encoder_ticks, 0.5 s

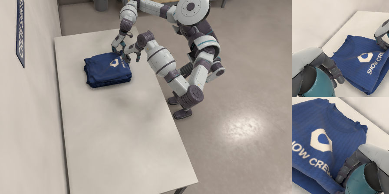R joints 115 53 -72 123 70 -91 64, 649 -148 100, -25 0 -97, 97 8 -25, 20, tips 21 38 153, 30 78 154, 6 78 154. L joints 137 56 -72 119 95 -87 41, 626 156 307, -17 0 -99, -89 43 15, 35, tips 21 -30 153, 30 -86 155, 6 -86 155. Torso joints 293. Base. Camera 935 1270 1509, -21 -54 -82, -96 28 6
3359,2648,1230,3452,2847,1015,2772,20,21,38,153,30,78,154,6,78,154,3612,2686,1233,3399,3127,1059,2514,35,21,-30,153,30,-86,155,6,-86,155,293,0,0,2048

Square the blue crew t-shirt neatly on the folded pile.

3357,2657,1231,3480,2822,1018,2787,37,21,28,153,30,87,154,6,88,154,3612,2686,1233,3399,3127,1059,2514,36,21,-30,153,30,-86,155,6,-86,155,293,0,0,2048
